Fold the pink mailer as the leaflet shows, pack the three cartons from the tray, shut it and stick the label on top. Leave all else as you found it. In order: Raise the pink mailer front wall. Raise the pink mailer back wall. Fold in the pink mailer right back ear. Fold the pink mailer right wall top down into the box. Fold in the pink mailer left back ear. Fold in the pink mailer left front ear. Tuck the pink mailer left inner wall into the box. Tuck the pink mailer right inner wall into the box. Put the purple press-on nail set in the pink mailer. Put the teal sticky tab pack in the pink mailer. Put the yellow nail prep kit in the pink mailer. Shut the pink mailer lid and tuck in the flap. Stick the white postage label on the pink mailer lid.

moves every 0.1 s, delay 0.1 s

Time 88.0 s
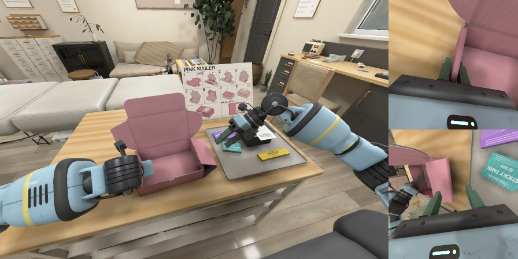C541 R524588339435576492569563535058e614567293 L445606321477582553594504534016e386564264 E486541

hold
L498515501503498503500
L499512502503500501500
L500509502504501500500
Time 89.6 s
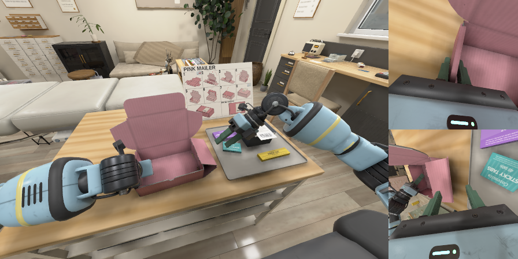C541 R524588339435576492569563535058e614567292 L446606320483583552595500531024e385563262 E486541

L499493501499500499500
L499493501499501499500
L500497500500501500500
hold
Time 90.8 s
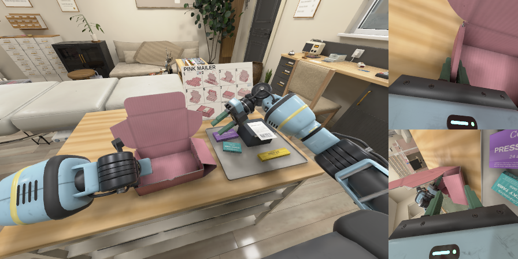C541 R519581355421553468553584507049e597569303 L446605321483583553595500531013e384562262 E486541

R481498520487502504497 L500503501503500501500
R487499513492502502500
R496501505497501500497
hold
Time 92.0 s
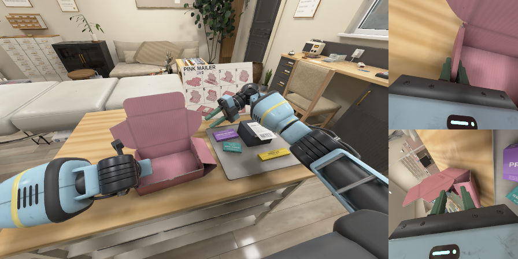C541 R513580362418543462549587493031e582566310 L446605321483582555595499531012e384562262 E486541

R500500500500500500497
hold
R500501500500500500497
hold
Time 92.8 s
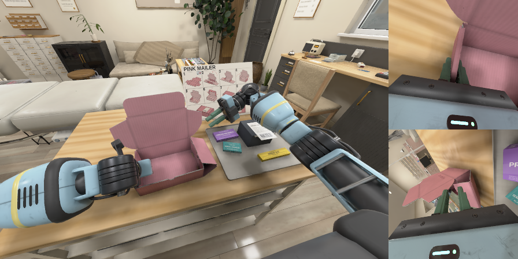C541 R513580362418543462549587493019e582566310 L446605321482582555595499531012e384562262 E486541

R500500500500500500497
hold
R500500500500500500497
hold
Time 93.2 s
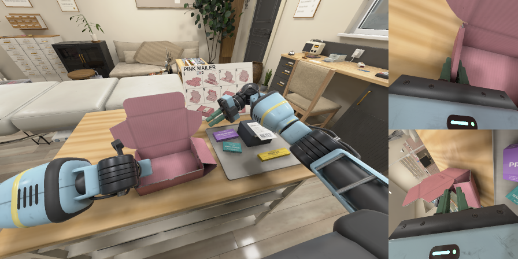C541 R513580362418543462549587493013e582566310 L446605321482582555595499531012e384562262 E486541

R500500500500500500497
hold
R500500500500500500497
hold
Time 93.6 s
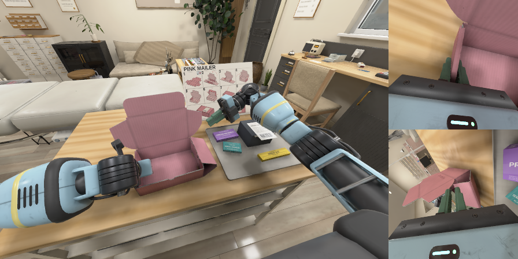C541 R513580362418543462549587493005e582566310 L446605321482582555595499531012e384562262 E486541

R494500502498500501497 L500501500501500501500
R483499507493500502500 L499503500502500502500
R470499507491501502500 L499505499503500502500
R457499500493501502500 L499507499
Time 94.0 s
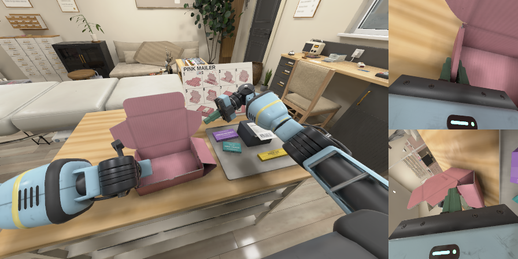C541 R508580364417539459547587487000e576565312 L445605321481580557595500531012e384563262 E486541

R454500490495501501500
R459499482
R472500478
R490499477
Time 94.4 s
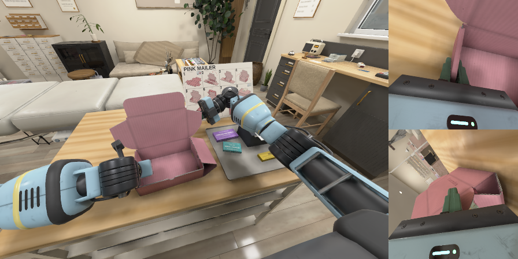C541 R489579359417535458546587482000e567567312 L445605321481580557595500531012e384563262 E486541

R503499480
R506499484500500501500
R503500488
hold
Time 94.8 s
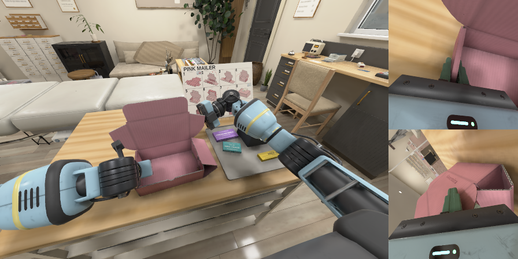C541 R489579351416535458546587482000e575573309 L445605321482580557595500531012e384563262 E486541

hold
hold
hold
hold
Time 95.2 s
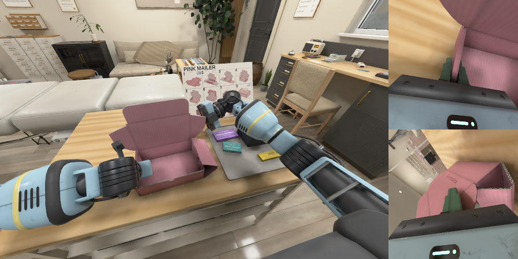C541 R490579350416535458545587482000e576574308 L446605321482581556595500531012e384563262 E486541

hold
hold
hold
L499506500502500501497
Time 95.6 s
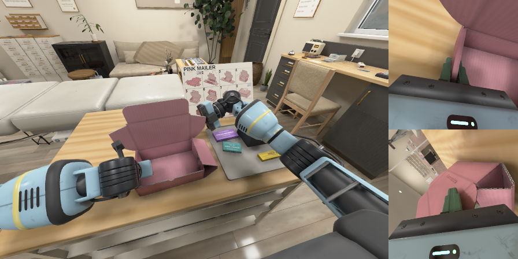C541 R490579350416535458545587482000e576574308 L446605321482581556595500531012e384563262 E486541

L499506500502500501505
L498506499501500501505
L498506499501499501505
R500500502
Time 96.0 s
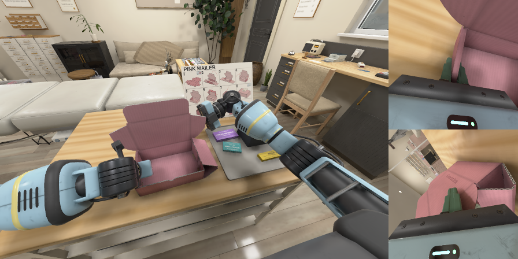C541 R490580350416535458545587482000e576574308 L446605321483581557595499530010e384563261 E486541

R502500510 L498506500501499502505
R510500520501500500500
R524500527502500499500
R538499528505500499500
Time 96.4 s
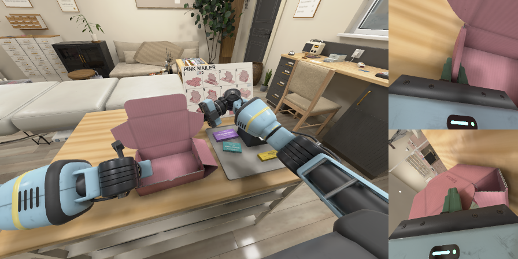C541 R493579356416535458545587483000e574571310 L446605321482581557595499531010e384563262 E486541

R549499521509500499500
R549499508512499498500
R533498492514499497500
R514498478514499496500
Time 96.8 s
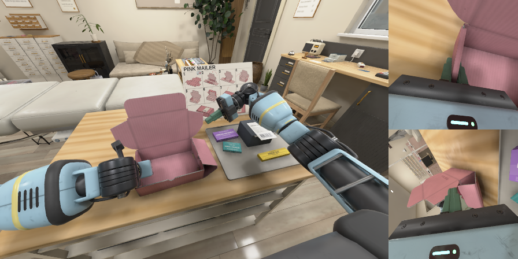C541 R512578362417543463547588495000e580566310 L446605321482581556595500531009e384563262 E486541

R506498472513499496500
R504498470513499496500
R497499463514500496500e535502481
R491500457513500496500e533500481
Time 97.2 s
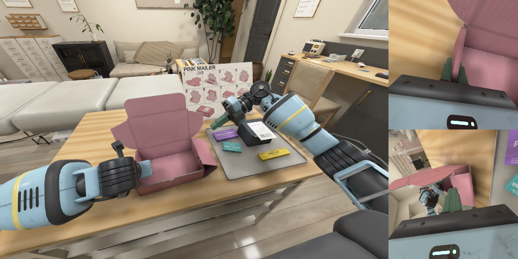C541 R515578350421555473553584514000e597570303 L446605321482581556595500531009e384563262 E486541

R485502452512500496500
R479504448511500495500
R476504445511500495500
R475503445511500495500
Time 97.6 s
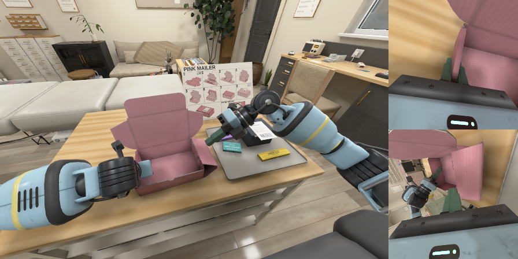C541 R507580328425565485559575528000e608570296 L446605321482581556595500531009e384563262 E486541

R473506447510500495500
R470509451509501496500
R466514459506501497500
R463518469504500498500
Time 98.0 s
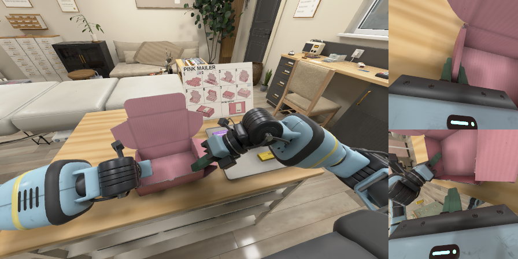C541 R495583306430571496565566538000e607571297 L446605321482581556595500531009e384563262 E486541

R461522478502500498500
R461523486501501498500
R469517498
R482509509
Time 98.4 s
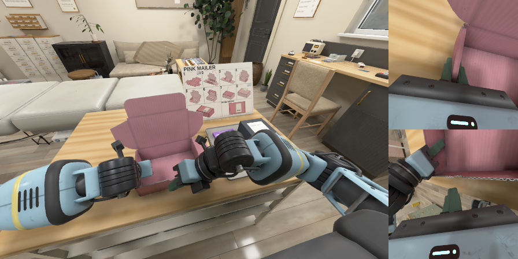C541 R479593298433574499567562540000e590578302 L446605321482581556595500531009e384563262 E486541

R492503515
R496501513
R498500508
R499500504
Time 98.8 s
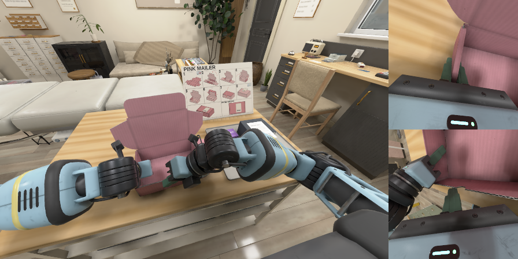C541 R475594303433574498567562540000e585580303 L445605321482581556595500531009e384563262 E486541

hold
hold
R499500503 L499505500501499503510
R499500504 L498506499501498504504
R499500505500500500500 L498507499500498505500
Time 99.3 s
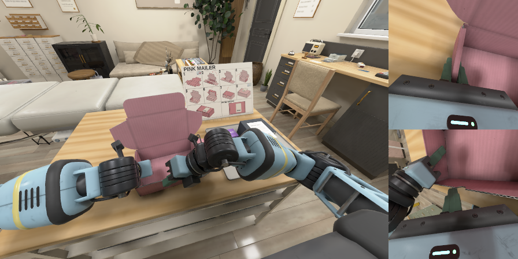C541 R475594303433574498567562540000e585579304 L445605321481581556595500532009e384563262 E486541

L499509499500498504500
L499512500501499503500
L499514500
L499516500
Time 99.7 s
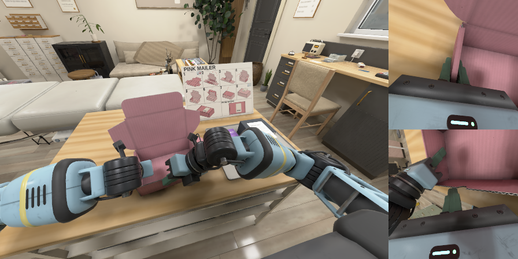C541 R475594304433574498567562540000e585579304 L445606321477580555594504534013e386563263 E486541

L499517500
hold
hold
hold
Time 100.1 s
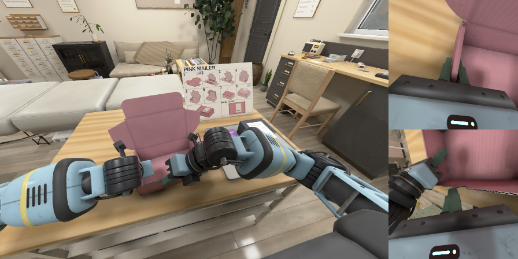C541 R475594304433574498567562540000e585579304 L445606321478581554594503534013e386563263 E486541

hold
hold
hold
hold
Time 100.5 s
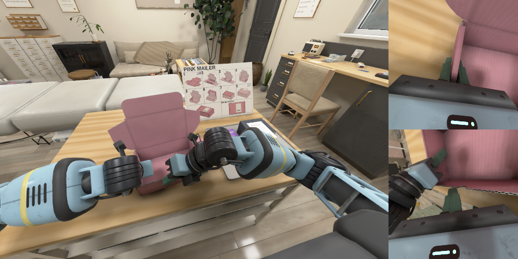C541 R475594304433574498567562540000e585579304 L445606321478582553594503534013e386563263 E486541

hold
hold
hold
R506495495 L499510501501500501505
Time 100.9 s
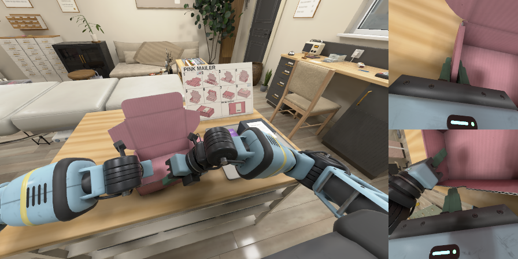C541 R475594304433574498567562540000e585579304 L445607321478582553594504534013e386563263 E486541

R516488490500499500513 L500504500499501499511
R531479497499499499500 L500498501499501498500
R544472509498500499528 L501492502498502497500
R550475523498500499500 L501493501
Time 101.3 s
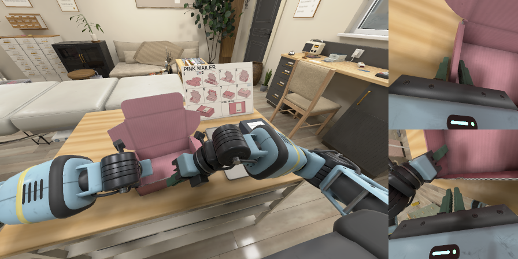C541 R482589301433574498567562540013e591576303 L445606320481585550595502532024e385562262 E486541

R551484534497499499515 L501497500
R547498544497499500500 L500500500501500500500
R543511549497500500513
R540519551497500500500
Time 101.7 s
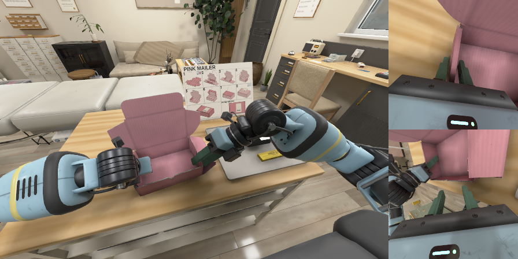C541 R503581315433574494567564538042e609568296 L446604320484585549595500531024e384561262 E486541

R536521549497500500506e510499492
R529518541498500500500
R521513529499500500500
R511507515
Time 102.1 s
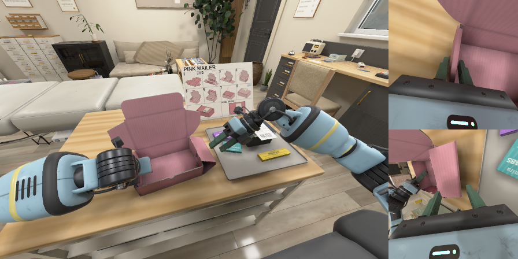C541 R519589335432573491567566535060e614568292 L446604320484585550595500531024e384561262 E486541

L500500500
R500500500
hold
hold
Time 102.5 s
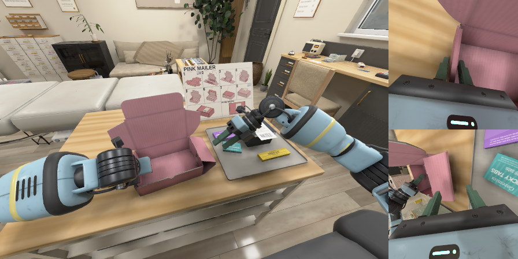C541 R522590339432573490566566535060e614568292 L446604320484585550595500531024e384561262 E486541

hold
hold
R500500499
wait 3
L500500500500500500476
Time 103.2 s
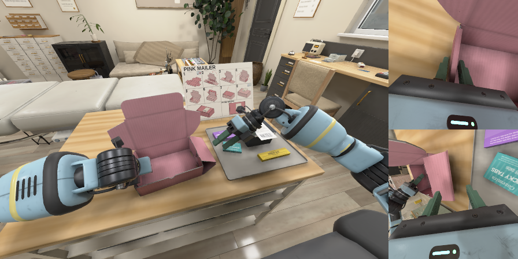C541 R522590338432573491567566535060e614568292 L446604320484585550595500531024e384561262 E486541

hold
hold
hold
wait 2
R496506499499500502500
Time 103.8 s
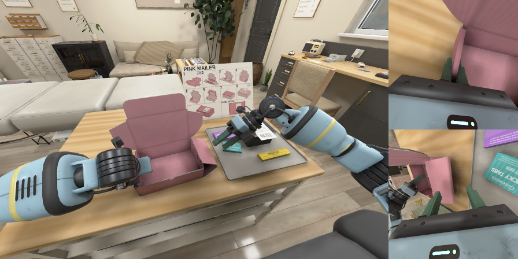C541 R522590339432573491567566535060e614568292 L446604320484585550595500531009e384561262 E486541

R491512497499499503505
R483513495499499504500
R475510492499500503500
R470503490
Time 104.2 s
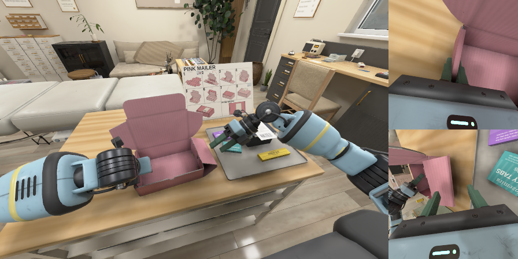C541 R518594337430570489564569535065e612571292 L446604320484585550595500531009e384561262 E486541

R470496489501501498500
R470492490502501495500
R471492490503501492493
R474499490505502484500
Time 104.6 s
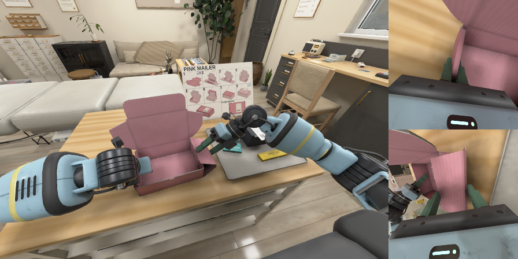C541 R505594333432572491566567535065e605573297 L446604320484585550595500531009e384561262 E486541

R480506491507504477493
R488509494510505473500
R495511498513506473495
R498511503519507477500
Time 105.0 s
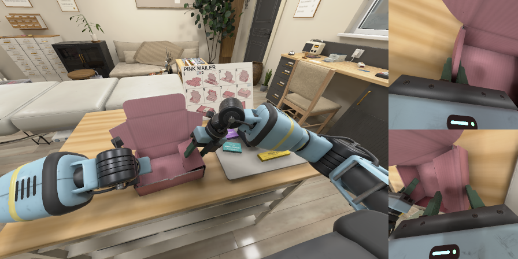C541 R497595330458590503585539536058e591567306 L446604320484585550595500531009e384561262 E486541

R500510507523507482500
R501511509521506486500
R502514511518506489494
R502515511515507491500
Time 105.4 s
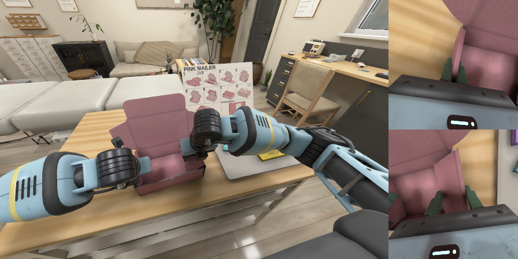C541 R497599333487593534595502532053e580563311 L446604320484585550595500531009e384561262 E486541

R501513510513506493478
R502507508507501499500
R501504504500496506490
R501503503498496507490
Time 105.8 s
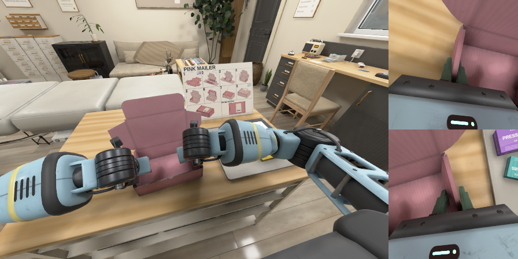C541 R498603337497586551596488525027e576564312 L445605320483585550595500532009e384561262 E486541

R502501502498496506490
R500500500498497505491
R501499500499498504492
R500499500499499502495
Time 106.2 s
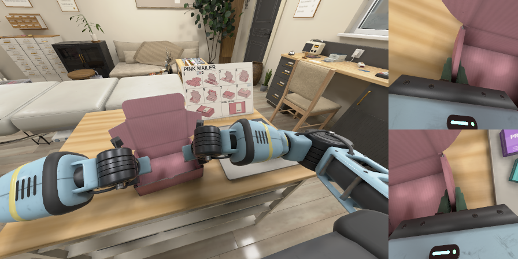C541 R499604338486587548595498531010e583565310 L445604320483585549595500532009e384561262 E486541

R499500500499500501495
R499500500500500501495
L501501500
hold
hold
